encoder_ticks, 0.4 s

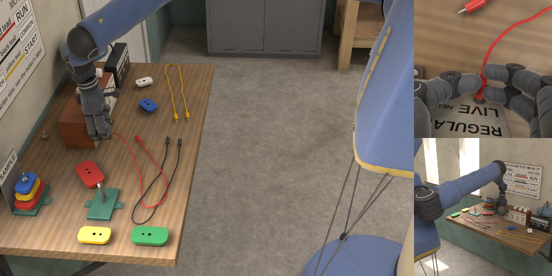R joints 103 -5 -130 57 -65 37 49, 918 88 44, -11 -2 -99, -25 97 0, 1, tips 0 -13 159, 15 9 161, -15 11 160. Torso joints 627. Base. Camera 233 1197 1057, 23 -73 -64, -96 -27 -4
3216,1992,568,2700,1313,2468,2611,1,0,-13,159,15,9,161,-15,11,160,627,0,0,2048

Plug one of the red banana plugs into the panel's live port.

3198,1994,598,2671,1286,2436,2582,0,0,4,148,15,-6,151,-15,-4,152,626,0,0,2048
